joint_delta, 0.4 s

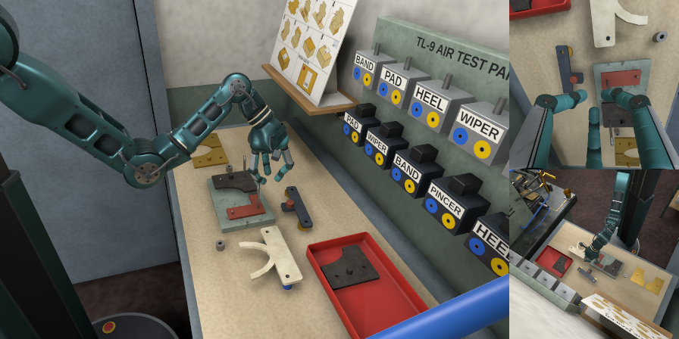R joints -33 28 99 -30 -93 -141, 518 216 151, 7 3 -100, -96 28 -6, 26, tips 0 -21 152, 18 11 153, -18 11 152. Torso joints 749. Base. Camera 519 -482 655, -5 82 -57, 100 7 1

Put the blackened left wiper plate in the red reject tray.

R371530511422375569501t500500500i499500500m500500500 B500500500
